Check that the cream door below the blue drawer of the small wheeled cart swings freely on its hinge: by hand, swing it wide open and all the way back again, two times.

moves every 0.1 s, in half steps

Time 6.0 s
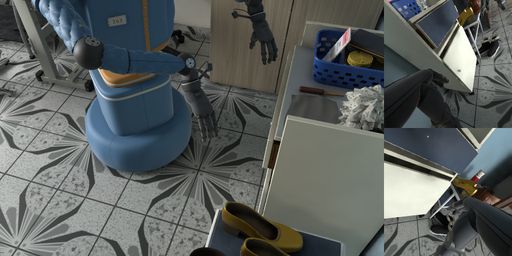C547 R503716457500600500545500411096t517487622i529606624m506607625r482607621e420641457 L563717559500600500455500589096t517513622i529394623m506393625r482393621e505670641

R497496500 L497496500r500501500
R486496499 L496502495502504497500t500495502i499506501m500506500r501506500
R470496497 L495512484506512489500t500489502i499511501m500512500r501512500
R442496491 L491522468509522482500i499511501m500512500r501512500
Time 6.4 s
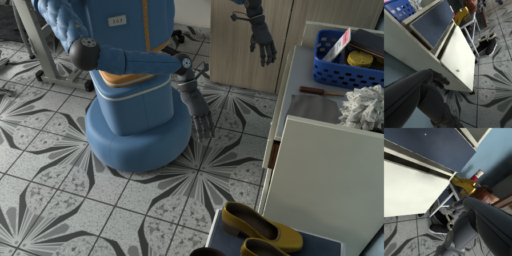C547 R498716456500600500545500411096t517487622i529606623m506607625r482607621e418640456 L563720557505600503461499592086t517505624i528403625m506402625r483402621e506670640

R412494487 L485528456513530472500t500489500i499512500m500512500r501512500
R390494483 L482534447516538465500t500490500i499512500m500512500r501512500
R378494483 L480538440517544460500t500490500i499511500m500512500r501512500
R372494481 L480542440519544462500t500489500i500504500m500506500r500505500
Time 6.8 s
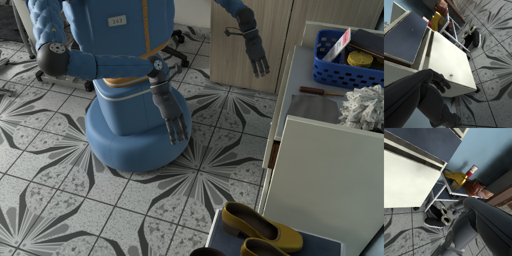C547 R474715453501600500545500411096t517487622i529606623m506607625r482607621e399637446 L560728545534594509489494599060t517493624i527417625m506416625r484417621e511674635

R370494480 L481544438519544462500i500505500m500505500r500505500
R370494480 L483544440518546459500t500498500m500504500
R372494481 L486542439518546459500t500502500i500500499m500501500
R370494483 L489544442519544462500t500491499i500505499m500503499
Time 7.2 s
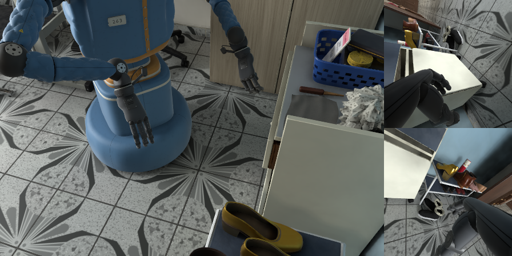C547 R445714449501600500545500411096t517487622i529606623m506607625r482607621e372633442 L558738531563577505519478596053t517489624i527419624m506420625r484420621e516681626

R370494483 L492544441519544462500t500498500i500501500m500501500e512532447
R372492481 L493544442520546460500t500494499i500505500m500503499
R373494483e353496550 L498546443519546462500t500502500i500499500m500499500
R373494483e345508574 L505546444519546462500t500502500m500499500
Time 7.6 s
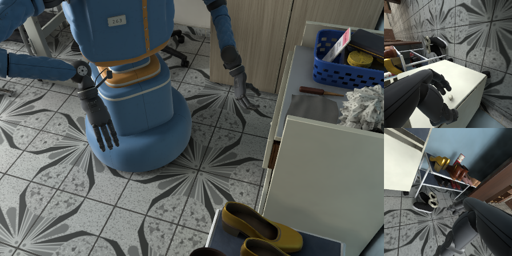C547 R417713445500600500546500411096t517487622i529606623m506607625r482607621e340631449 L558748517583555489540455580046t517484623i526423624m506421624r484420621e519687614

R372494481e352502594 L511544446519544462500
R383494483e378492596 L520542450518542463500
R398494486e411484586 L527536458515540466500
R423496490 L528528469513534472500
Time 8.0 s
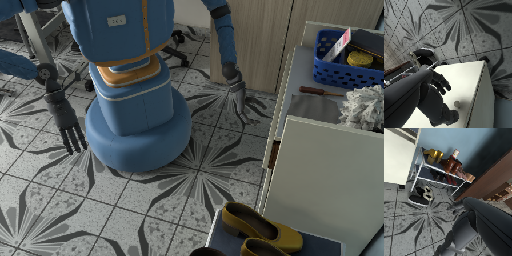C547 R393712441500600500546500411096t517487622i529606623m506607625r482607621e313629470 L562757506589533468546434559049t517486624i526421624m506420624r484420621e523690603

R449496492 L526516482510524480500
R471498496 L518506493506514489500
L507500498
hold
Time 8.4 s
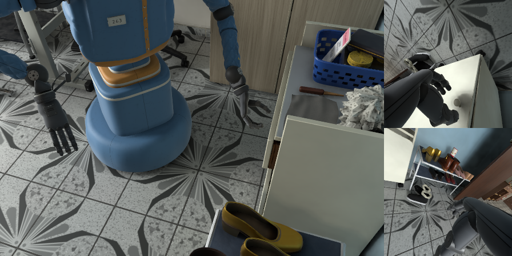C547 R388712441500600500545500411096t517487622i529606623m506607625r482607621e308628477 L565758503588527461546428552049t517486624i526421624m506420624r484420621e526690600

R499498502
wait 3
R500496503 L500496503
hold
hold
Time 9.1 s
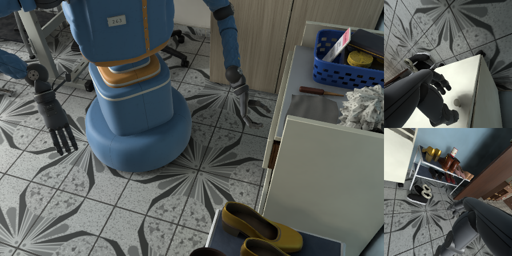C547 R388712441500600500545500411096t517487622i529606623m506607625r482607621e307628477 L565758504588528461546428552049t517486624i526421624m506420624r484420621e526689600

R499496502 Lt500499500
L510502497t500494500i499506500m500506500r501506500
L520508493t500488500i499511500m500511500r501512500
L528510489t500488500i499511500m500511500r501512500
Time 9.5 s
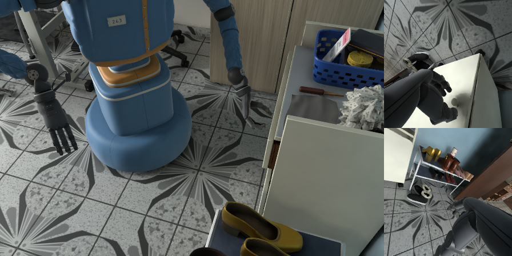C547 R387712441500600500545500411096t517487622i529606623m506607625r482607621e307627477 L569760502588527461546428552033t517478624i526429624m506428624r485428621e527689598

L528510489t500489500i499511500m500511500r501512500
L526506489t500493500r500505500
L520504493t501492498i500504499m500502499r500504500
L514502495t499500500i500501500m500501500r500503500
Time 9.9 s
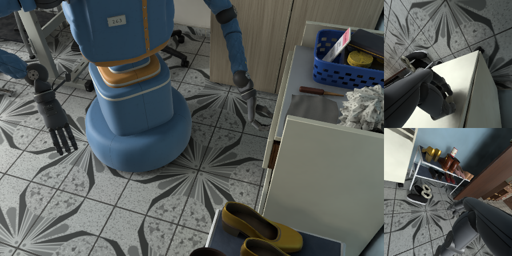C547 R387712441500600500545500411096t517487622i529606623m506607625r482607621e307627477 L574762500588528461546428553015t517468623i525437624m506436624r486437621e529689594

L510500497t500499500i500499500m500502500r500504500
Lt501489496i499507498m500504499r500504500
Lt503475490i499514495m500507497r500501500
Lt503471487i499517494m500508497r500501500
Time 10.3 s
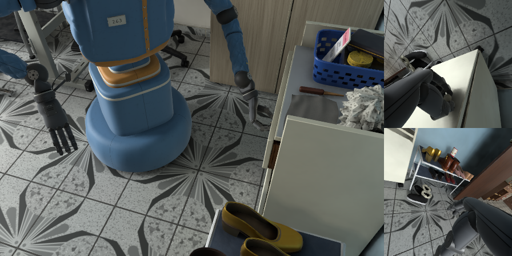C547 R387712441500600500545500411096t517487622i529606623m506607625r482607621e307627477 L575762500588527461546428552009t517463621i525438624m506438623r486440621e529689593

Lt503479492i499513496m500506498
Lt503478491i499515495m500508497
R502498501 L494498498t504476489i499517493m500510496
L479500502500496500500t505473487i498519492m500511495
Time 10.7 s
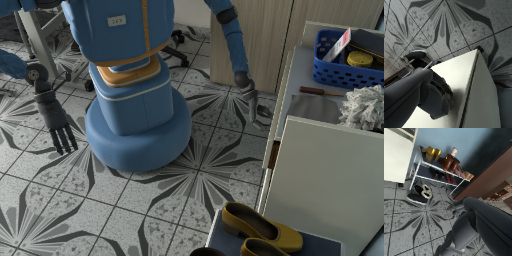C547 R388712441500600500545500411096t517487622i529606623m506607625r482607621e308627477 L575762500588527462545428553007t517461621i525439624m506438624r486441621e529689593

L461500506500492500500i498520492m500513495r500502500
L436498509499486502500t504474488i499518493m500512495
L419498512499480502500t504477490i499517494r500502500
L411498508500476500500t504479491i499515494m500510496
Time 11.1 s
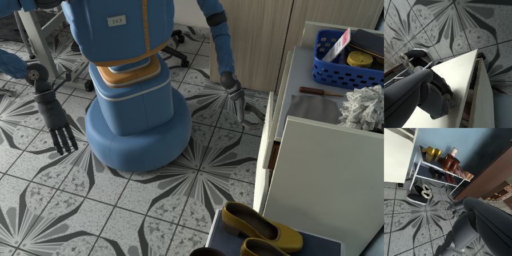C547 R388712441500600500545500411096t517487622i529606623m506607625r482607621e308628477 L560762503592528473539428558006t517461621i525440624m506438624r487443621e519694595

L415500504500476500500t503482493i499514495
L432498501500482500500t503484494i499513495m500509496
L452498501500488500500t503486495i499511496
L474498501t503487496m500508497
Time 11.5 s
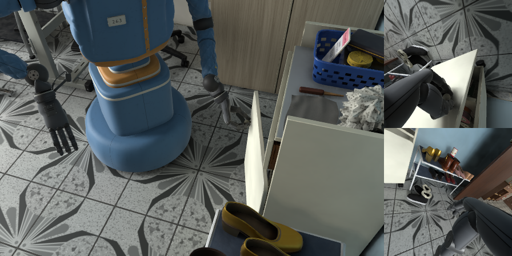C547 R388712441500600500545500411096t517487622i529606623m506607625r482607621e308628477 L548762503595528484531428562007t517462621i525440624m506438624r487443621e504700594

Lt502494499i499507498m500506498
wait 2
Lt501497499i500504499m500503499
Lt500500499i500501500m500500499
Lt500501500i500499500m500499500r500499500
Lt500501500i500499500m500499500r500498500
Lt500502500i500498499m500498499r500497500
Lt500503500i500498499m500498499r500496500
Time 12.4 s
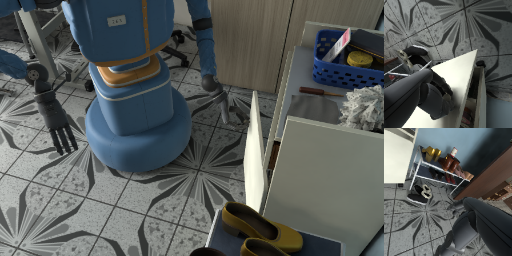C547 R388712441500600500545500411096t517487622i529606623m506607625r482607621e308628477 L547762503595528485531428562012t517464622i525437625m506435625r486441621e503700594

Lt500512501i501491499m500492499r499488500
Lt500521502i502484500m500485500r498483500
Lt500521501
Lt500512500m500493500r499490500
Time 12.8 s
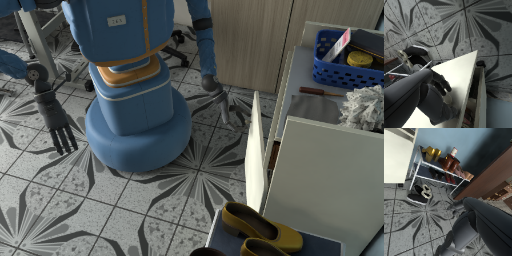C547 R388712441500600500545500411096t517487622i529606623m506607625r482607621e308628477 L547762503595528484531428562044t517482623i526423624m506422624r485425621e503700594

Lt500504500
hold
hold
L499498502
L497498500
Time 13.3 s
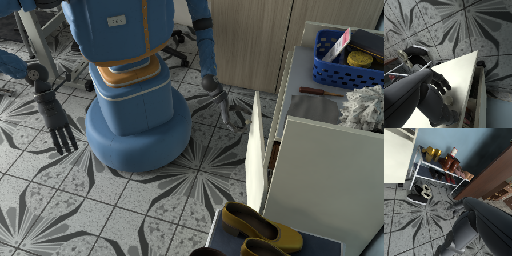C547 R388712441500600500545500411096t517487622i529606623m506607625r482607621e308628477 L547762503595528484531428562050t517486623i527420624m506420624r485421621e503700594

L496498502
L488492503
L474484505
L461468506500502503500
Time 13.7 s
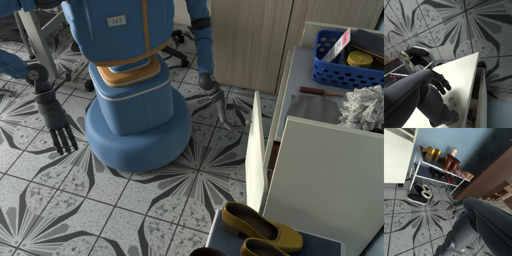C547 R388712441500600500545500411096t517487622i529606623m506607625r482607621e308628477 L543759504595528484532428562050t517486623i527420624m506420624r485421621e502700595

L454446508500508510500
L462430507502512517500
L478426506505518524500
L492430501502522527500
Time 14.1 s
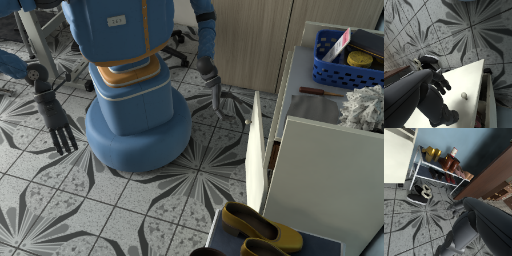C547 R388712441500600500545500411096t517487622i529606623m506607625r482607621e308628477 L535745505587542474549433556050t517486623i527420624m506420624r485421621e507697602

L502436501502522527500
L510438500504520528500
L517440498504520528500
L522442497504522528500e581452498
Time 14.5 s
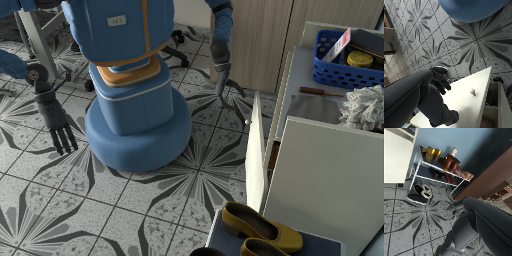C547 R388712441500600500545500411096t517487622i529606623m506607625r482607621e308628477 L537733504571560463570444544050t517486623i527420624m506420624r485420621e525688605

L528442496504522528500e579448494
L542444494504522528500e580440490
L561450488504520528500
L568470486500516523500
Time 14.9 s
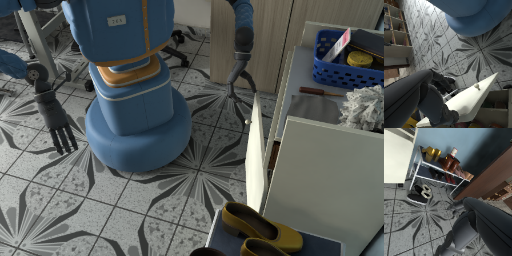C547 R388712441500600500545500411096t517487622i529606623m506607625r482607621e308627477 L546723502551574455586458530050t517486623i527420624m506420624r485420621e542675603

R499498502 L563504490499510514500
L545528494
L525536496
L510526500500500500500
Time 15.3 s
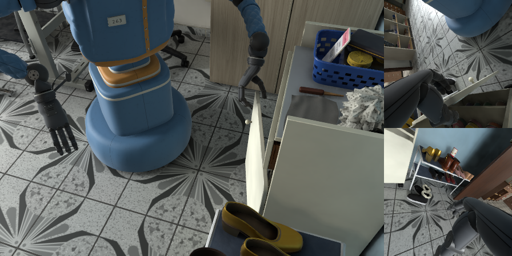C547 R388712441500600500545500411096t517487622i529606623m506607625r482607621e307627477 L554730500546576454589463527050t517486623i527420624m506420624r485420621e545673600

L502510501
L499500502
L499498502
hold
L490498503500498500500t500493500i499505500m500505500r501506500
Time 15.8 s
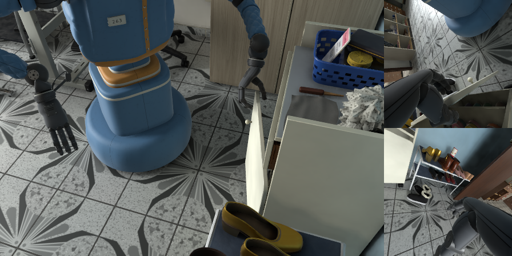C547 R388712441500600500545500411096t517487622i529606623m506607625r482607621e307627477 L554730500546576454589463527050t517486623i527420624m506420624r485420621e545674600

L473498502500494503500t500488500i499511500m500511500r501512500
L457496500499492504500t500488500i499512500m500512500r501512500
L444496501499490504500t500502500i499511500m500511500r501506500
L431498498498486506500t501493498i500504499m500502499r500504500e466534502
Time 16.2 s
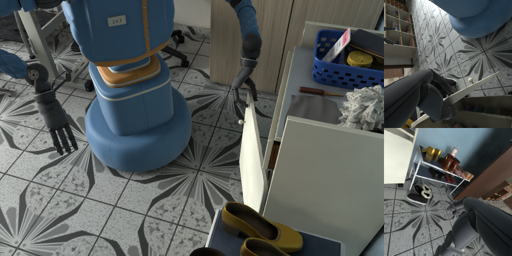C547 R388712441500600500545500411096t517487622i529606623m506607625r482607621e308627477 L545730500547577457588465532027t517476624i525433624m506433624r486432621e542676601

L413498492497482508500t502477494i499510497m500505498r500503500e452546497
L401496486497480508500t501500500i500500501m500500501r500504500e441552488
L394496481497478508500t501492498i500506499m500504499r500505500e431558478
L394498475496478509500t502481492i499514495m500508497r500506498e422560471
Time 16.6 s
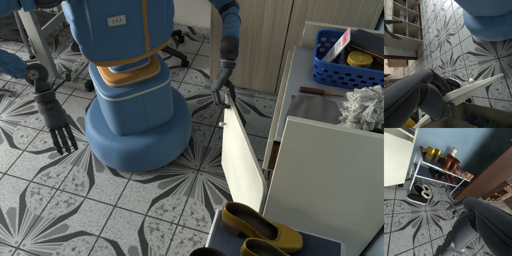C547 R388712441500600500545500411096t517487622i529606623m506607625r482607621e308627477 L525730498548579462584471546019t518471622i525437624m506435624r486437621e529687600

L394498468496478509500t503468486i499518492m500510496r501507498e414558465
L396496462494478508500t504472488i499515494r501507497e407552458
L400496457494478508500t504472488i499518494m500511497e403544452
L403496450494478508500t504474489i499517494r500506498e401536448
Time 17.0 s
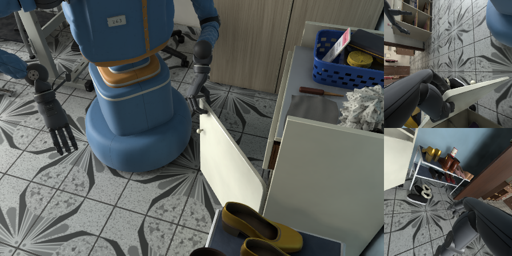C547 R388712441500600500545500411096t517487622i529606623m506607625r482607621e307628477 L501730490549581467577478561011t517467621i525440623m506438623r486438621e509699591

L406496445492478507500t503478492i499514495m500509497r500504499e419524442
L410498440492478507500t502484495i499510497m500506498r500502500e451514436
L415498434492478507500t502490498i500506498m500504499r500501500e474506425
L418498429491478506500t501495499i500504499m500502499e481500416
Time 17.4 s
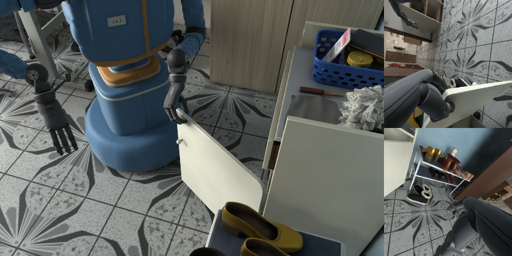C547 R387712441500600500545500411096t517487622i529606623m506607625r482607621e308628477 L481730476550582472566485574012t517468622i525441624m506439624r486439621e496703577

L422498424491478506500t501498500i500502500m500501500e483494410
L427496420491478506500t501500500i500501500e467488410
L432496417491480506500t500501500i500500499m500499500e457482410
L436498415491480506500t500502500i500499500e466474405
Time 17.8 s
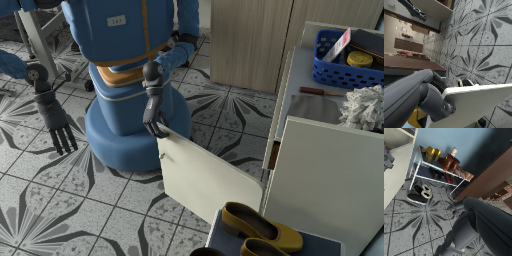C547 R387712441500600500545500411096t517487622i529606623m506607625r482607621e308627477 L464730459551582475553492585014t518470623i525440624m506439624r486440621e488700557

L443498412489480504500t500499500i500501500m500502500e480462397
L456496422490482503500t500498500i500502500m500503500e485458406
L469496442492486504500t500494499i500501500m500499500r500497500e488462429
L484498465495492504500t500496500i500503500m500502500r500501500e494476455
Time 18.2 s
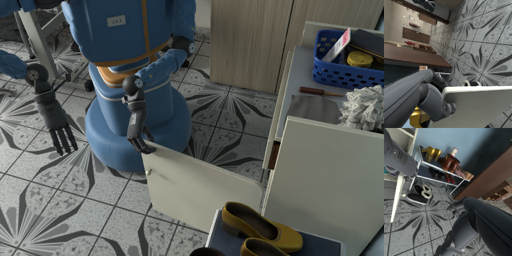C547 R387712441500600500545500411096t517487622i529606623m506607625r482607621e308627477 L454730442553582477540499592013t517470623i525441624m506440624r486439621e483692538

L494498488t500498500i500502500r500500501
L500498500t500501501r500499500
Lt500501500i500501500r500501500
Lm500501500
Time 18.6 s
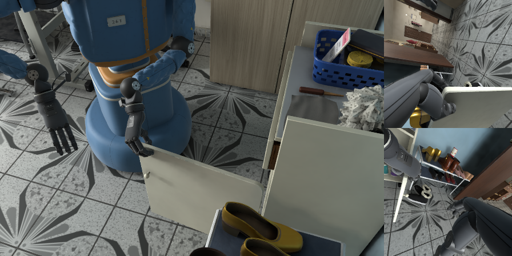C547 R387712441500600500545500411096t517487622i529606623m506607625r482607621e307628477 L453730440553582477539500592014t517471623i525441625m506441625r486439621e483691536

Lr500501500
Lt500500499i500499500
L502498501t500501500
hold
Lt500499501i500501500
L502496501i500496500m500495500r500496500
hold
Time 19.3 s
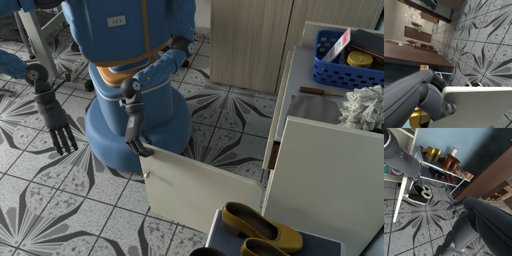C547 R387712441500600500545500411096t517487622i529606623m506607625r482607621e307628477 L453731440553582477540500592016t517471624i525439625m506439625r486438621e483691536

L504496505i500498500m500497500
L510496520503504500500i500498500m500498500e525502504
L518498539504508498500i500499500m500499500e554504511
L532498561504514498500e584506521
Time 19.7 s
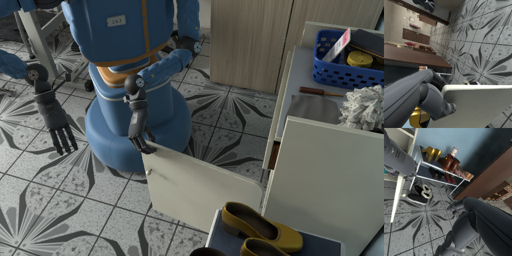C547 R388712441500600500545500411096t517487622i529606623m506607625r482607621e308627477 L456730445552582476544498590019t517471624i525436625m506436625r486436621e489692537

L546498579507518498500e596510539
L555498586510520497500e591510556
L560498587510520497500
L566498585510520497500e579502572
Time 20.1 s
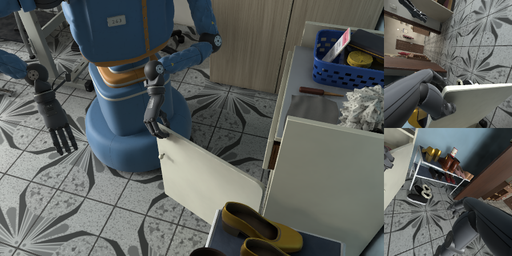C547 R387712441500600500545500411096t517487622i529606623m506607625r482607621e307627477 L468730464550582473557492582019t517471624i525436625m506436625r486436621e510694549

L572498581509520494500
L575498576508520493500
L579498572509520494500
L582498567509520494500
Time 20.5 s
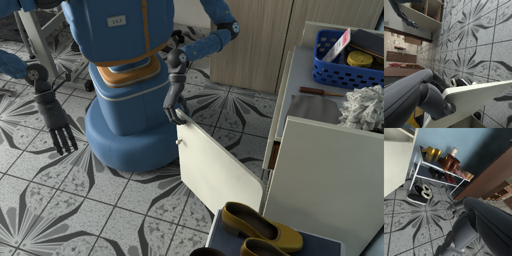C547 R388712441500600500545500411096t517487622i529606623m506607625r482607621e307628477 L485730480549582470569484571019t517471624i525436625m506436625r486436621e529690564

L587498560508522493500
L591498556506522492500
L593498552506520492500
L595498546506520492500e570420550
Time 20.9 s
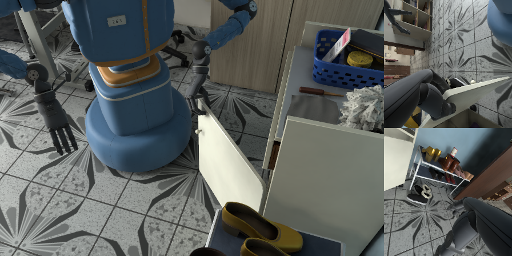C547 R388712441500600500545500411096t517487622i529606623m506607625r482607621e307627477 L505730492549580466578477558019t517471624i525436625m506436625r486436621e547676578

L599498542505520494500
L601498536505520494500
L602500531506520492500
L602498524504520491500
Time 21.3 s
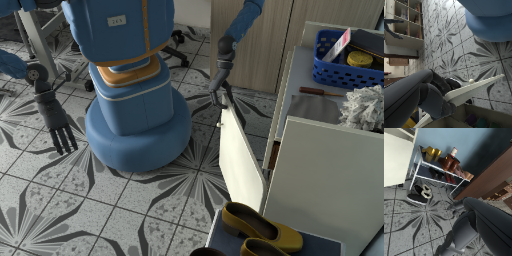C547 R388712441500600500545500411096t517487622i529606623m506607625r482607621e307627477 L528730498548579461585470543019t517471624i525436625m506435625r486436621e558658588

L603498520503520490500
L600498513502520491500m500501499
L594498508503520492500t500499499
L575498504502514494500t500498499
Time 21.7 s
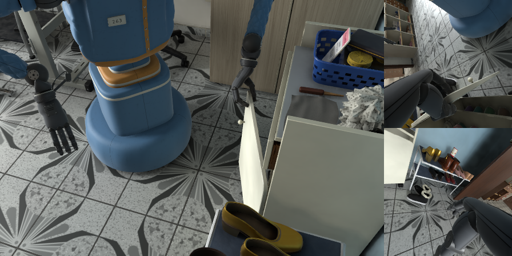C547 R388712441500600500545500411096t517487622i529606623m506607625r482607621e307627477 L549730500546577455588464530021t517472624i525436625m506435625r486435621e563646591

L552498501501510496500m500502500
L524498501
L507498500t500497500
L499498502t500496499r500501500
Lm500503499
Lt500495499
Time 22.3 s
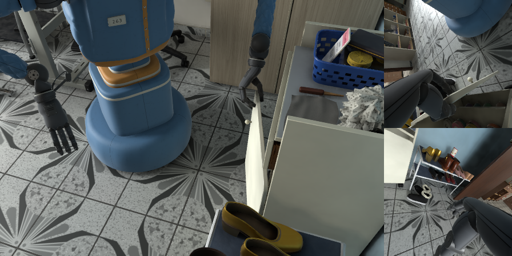C547 R388712441500600500545500411096t517487622i529606623m506607625r482607621e307627477 L554730500545576454589463527020t516472624i525436625m506435625r486435621e563645591

hold
Lt501495500
L499500502m500504499
Lr500502499
L499500502
Lt501494499
Lm500505498
Lt501499499i501495500m500499498r500495500
L499498502t501507499i501489500m500492498r499490500
Lt501514499i501486500m500485499r498483500
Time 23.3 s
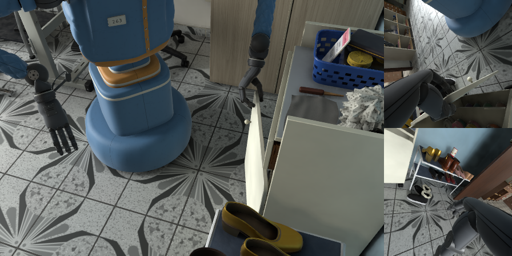C547 R388712441500600500545500411096t517487622i529606623m506607625r482607621e307627477 L554731500545576454589463527025t517473623i526431625m506433623r485431621e563645591

Lt501514500m500486500r499488500
Lt500509500m500493501r499494500
Lt499503500i500498500
Lr500501500
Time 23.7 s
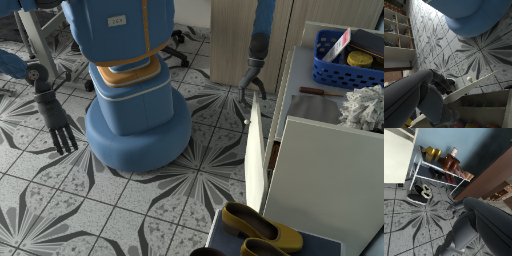C547 R388712441500600500545500411096t517487622i529606623m506607625r482607621e307627477 L554730500546576454589463527049t517486623i526421625m506420624r484420621e563645591

hold
L499496502
L498494503
L496484502
L494468501
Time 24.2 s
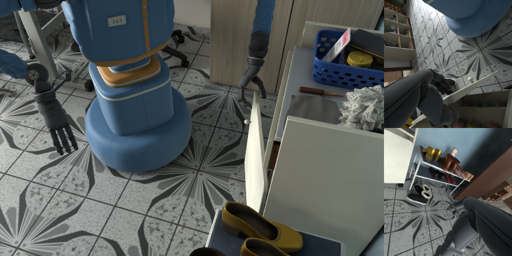C547 R388712441500600500545500411096t517487622i529606623m506607625r482607621e307627477 L553728500546576454589463527049t517486623i526421625m506420624r484420621e563644592

L476462505501498496500
L447468510500494490500
L435490514498490486500
L442520511497486480500
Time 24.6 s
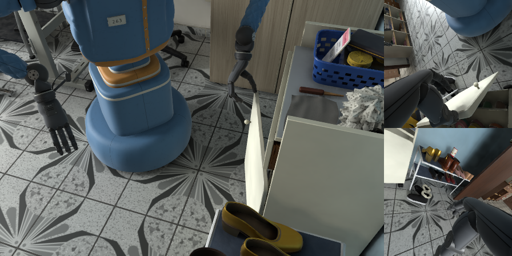C547 R388712441500600500545500411096t517487622i529606623m506607625r482607621e307627477 L543724503555572457584456532049t516486623i526421625m506420624r484421621e563644593

L454540508495482476500e478572486
L464548505495478474500
L472552507496476472500
L479554504494478471500
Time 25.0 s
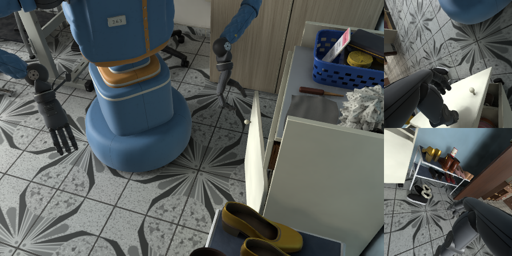C547 R388712441500600500545500411096t517487622i529606623m506607625r482607621e307628477 L536735504574557465567442547049t516486623i526421625m506420624r484421621e557661590

L485558504496478469500
L492560501496478469500
L500564500497478470500
L513572500496480472500
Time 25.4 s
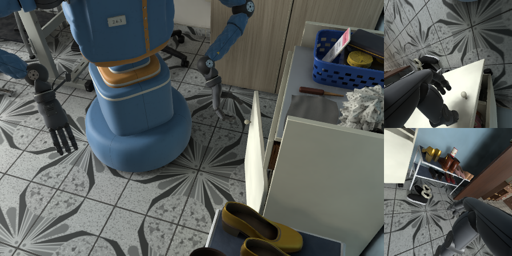C547 R388712441500600500545500411096t517487622i529606623m506607625r482607621e307628477 L536749504590538478543431558049t516486623i526421625m506420624r484421621e545678585

L526572499496482475500
L534558498499488484500
L537540498500494493500
L534524498
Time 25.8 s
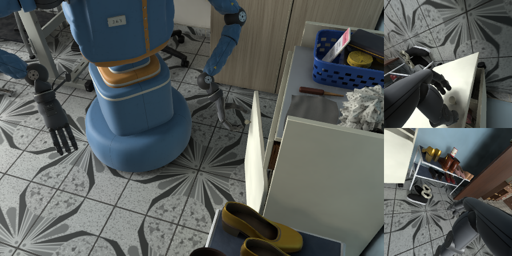C547 R388712441500600500545500411096t517487622i529606623m506607625r482607621e307628477 L543760504595528485531428562049t516486623i526421625m506420624r484421621e537686580

L525514496
L521506498500502500500
L520502500e509490494
L523500500500506500500
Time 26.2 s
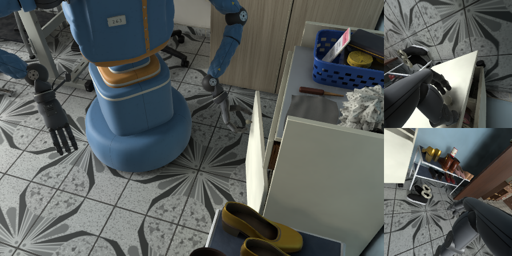C547 R388712441500600500545500411096t517487622i529606623m506607625r482607621e307627477 L548762503595528484531428562049t516486623i526421625m506420624r484421621e538685580

L527498500500508500500
L538498503500510500500
L547498500500512500500
L554498498500514500500
